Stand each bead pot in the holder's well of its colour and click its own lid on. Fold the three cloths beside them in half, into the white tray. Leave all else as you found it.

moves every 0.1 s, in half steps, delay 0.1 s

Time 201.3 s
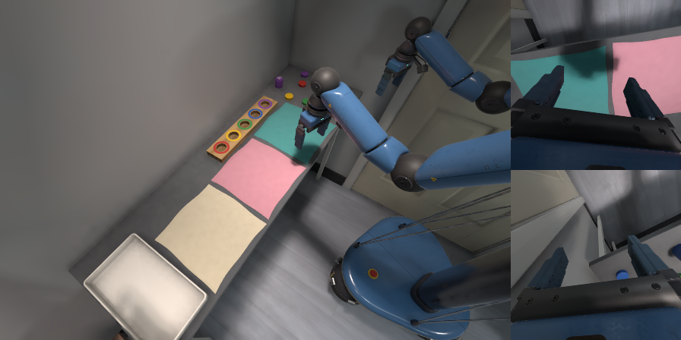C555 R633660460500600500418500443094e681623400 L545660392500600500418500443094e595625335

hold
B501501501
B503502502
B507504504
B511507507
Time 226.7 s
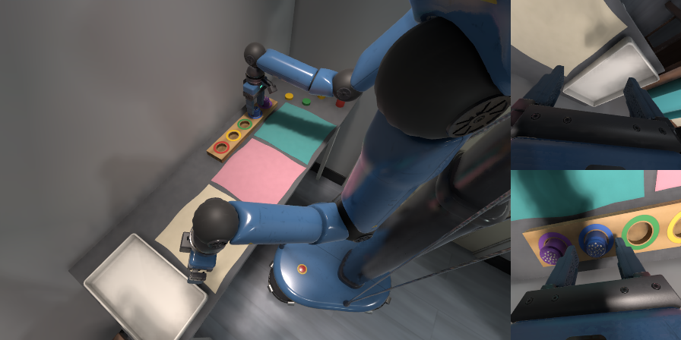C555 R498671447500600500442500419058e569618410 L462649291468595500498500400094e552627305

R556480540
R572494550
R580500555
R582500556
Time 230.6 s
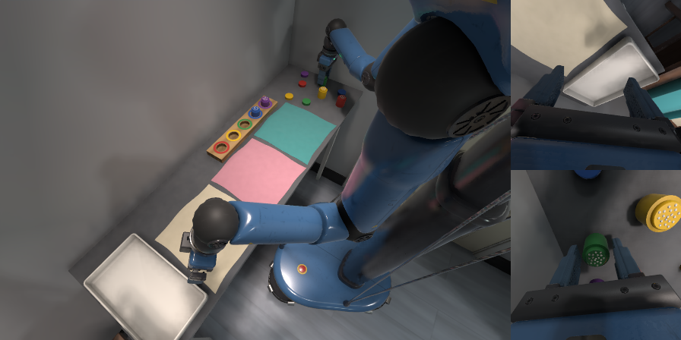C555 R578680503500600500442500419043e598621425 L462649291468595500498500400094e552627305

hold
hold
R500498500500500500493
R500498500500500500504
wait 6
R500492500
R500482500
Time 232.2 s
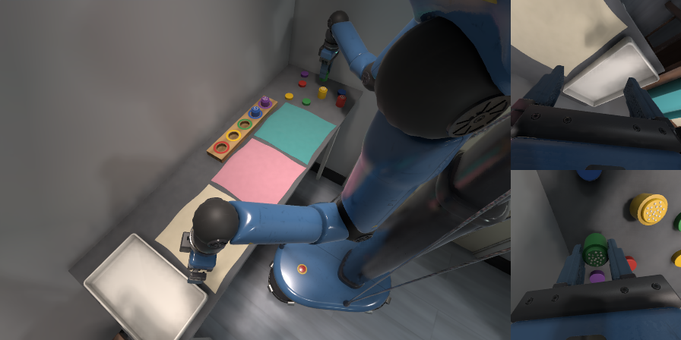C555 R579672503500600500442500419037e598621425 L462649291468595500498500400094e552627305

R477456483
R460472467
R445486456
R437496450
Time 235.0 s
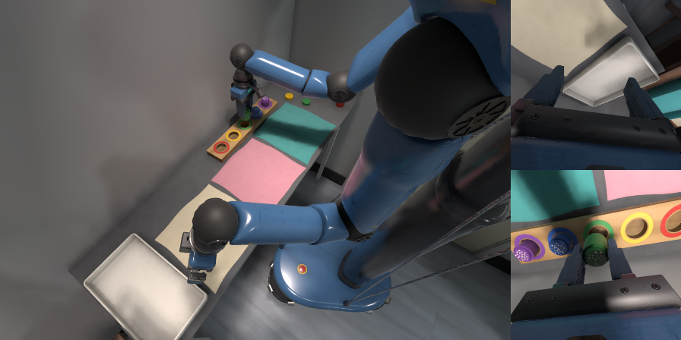C555 R487666432500600500442500419037e563615406 L462649291468595501498500400094e552627305

R499530499
R501518501
R501508501
hold
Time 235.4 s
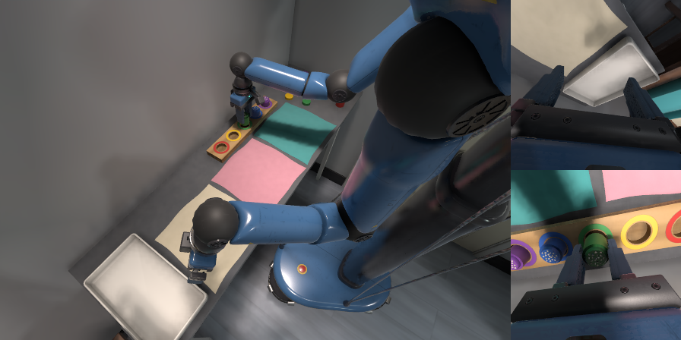C555 R487672432500600500442500419037e563615406 L462649291468595500498500400094e552627305

hold
R500504500
R501510499
R501512499
R500514500
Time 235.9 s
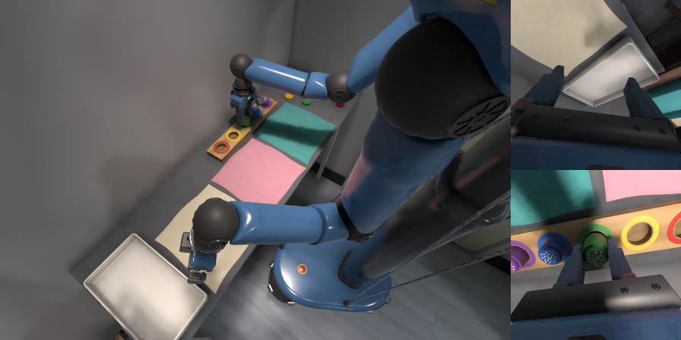C555 R487673431500600500442500419037e563615406 L462649291468595501498500400094e552627305

R500514500
R500512500
R500512500
R500510500
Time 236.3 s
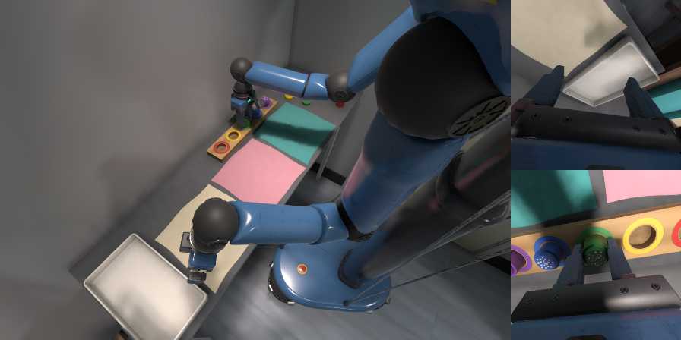C555 R487677431500600500442500419037e563615406 L462649291468595501498500400094e552627305

R500506500
hold
hold
R500498500500500500521
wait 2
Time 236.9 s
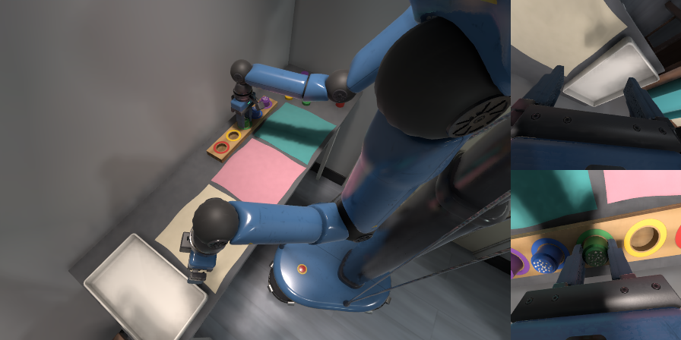C555 R487678431500600500442500419037e563615406 L462649291468595501498500400094e552627305

hold
hold
hold
hold
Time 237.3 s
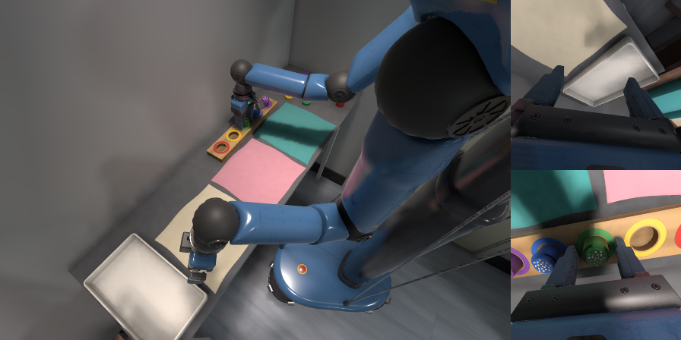C555 R487678431500600500442500419058e563615406 L462649291468595501498500400094e552627305

hold
R501492499
R501482499
R500468500
R503456503
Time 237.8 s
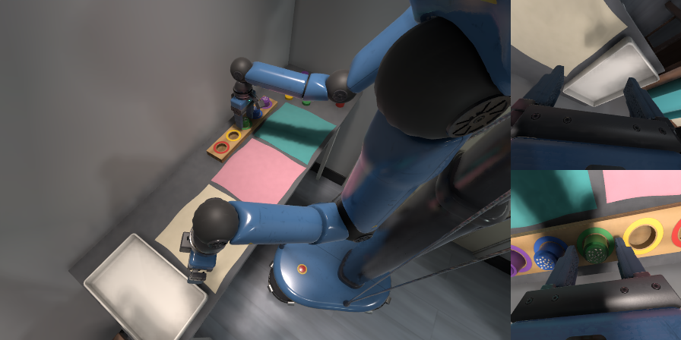C555 R487675431500600500442500419058e563615406 L462649291468595500498500400094e552627305

R514454508
R530462515
R551478527
R569492538
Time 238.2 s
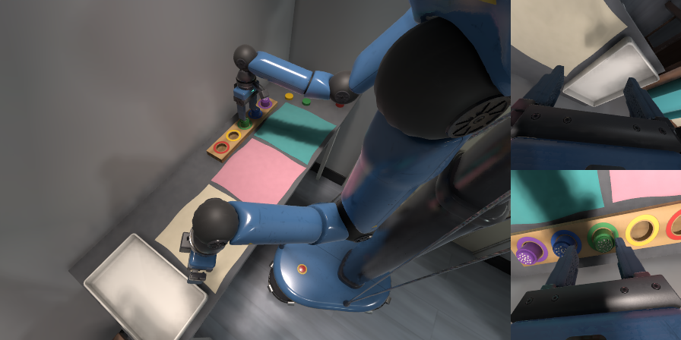C555 R491666434500600500442500419058e565617406 L462649291468595501498500400094e552627305

R579500545
R581502545
R580500544
R580500544
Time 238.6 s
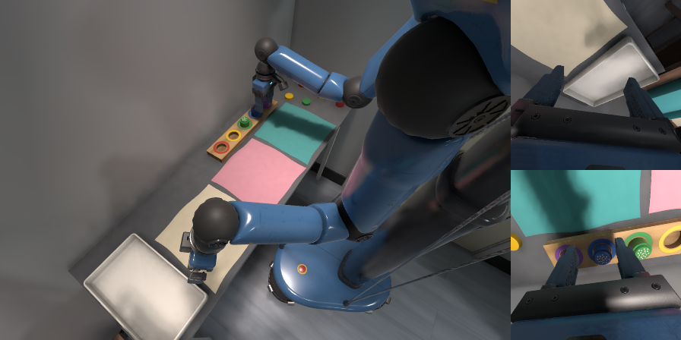C555 R509666444499600500442499419058e577622406 L462649291468595501498500400094e552627305

R580500544
R580500544
R580500547
R580500547
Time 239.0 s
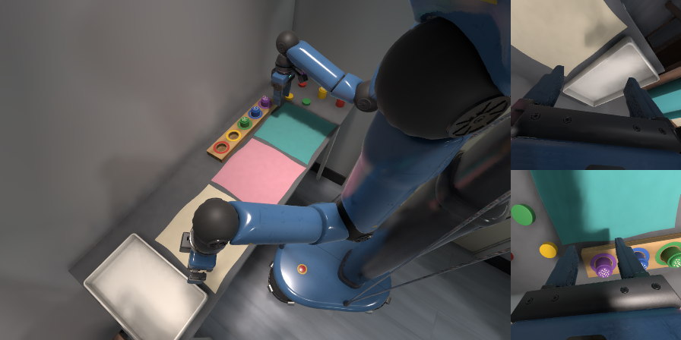C555 R527666454499600500442499418058e587625405 L462649291468595501498500400094e552627305

R580500544
R580500544
R579500545
R580500547
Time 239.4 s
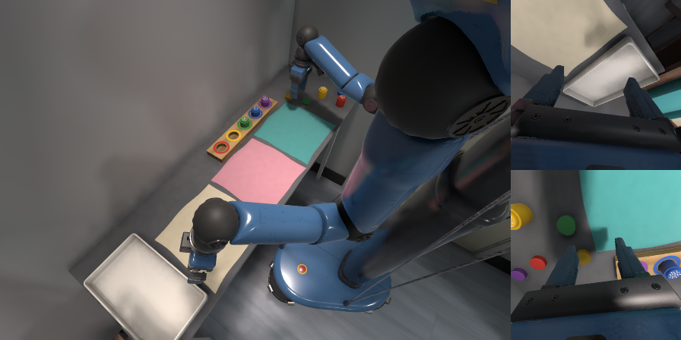C555 R545666464499600500442499419058e594626404 L462649291468595501498500400094e552627305

R581500545
R580500544
R577500544
R571500541
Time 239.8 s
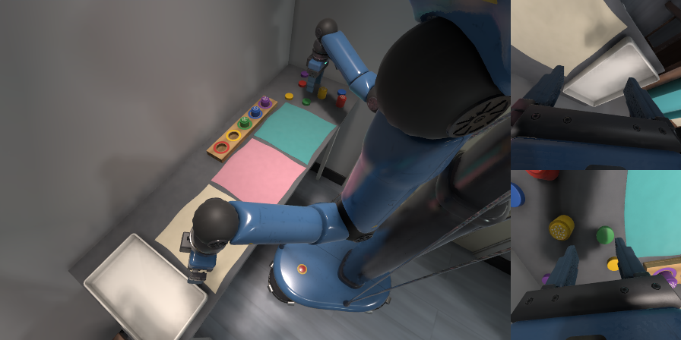C555 R562666473499600500442499419058e598626405 L462649291468595501498500400094e552627305

R557508533
R541516523
R523518514
R507516504
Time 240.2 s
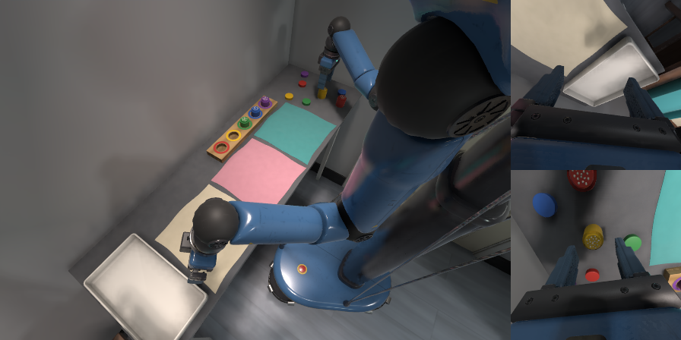C555 R574669480500600500442499419058e600626406 L462649291468595501498500400094e552627305

R500510500
hold
hold
R500504500
R500512500
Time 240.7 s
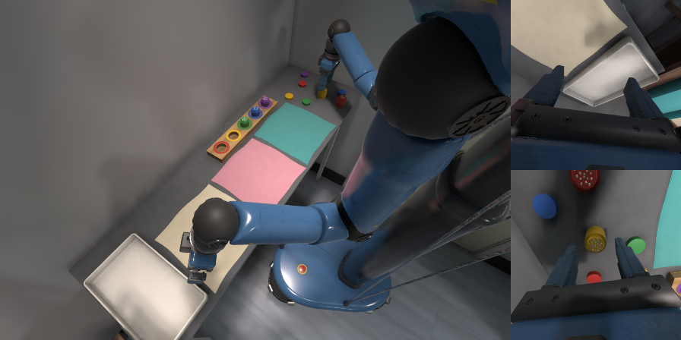C555 R574670480500600500442500419058e601626406 L462649291468595501498500400094e552627305

R500520500
R500526500
R500530500
R501530501
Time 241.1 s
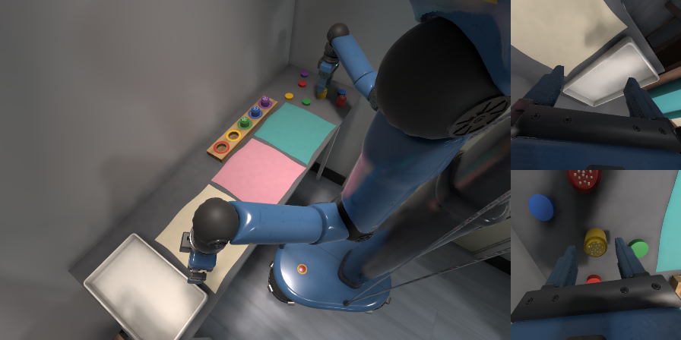C555 R574675480500600500442500419058e601626406 L462649291468595501498500400094e552627305

R501522501
R501514499
R500506500
R500502500
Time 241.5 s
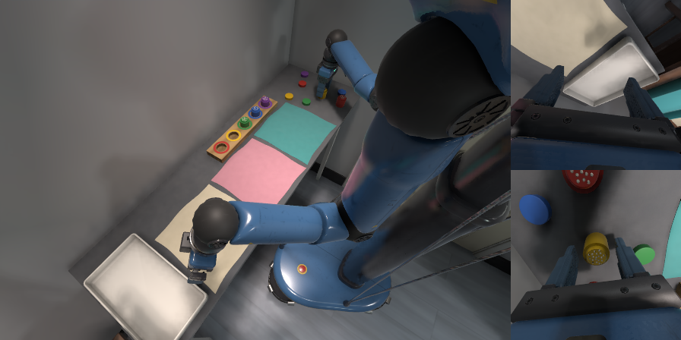C555 R574680480500600500442500419058e601626405 L462649291468595500498500400094e552627305

hold
R501500499500500500473
hold
hold
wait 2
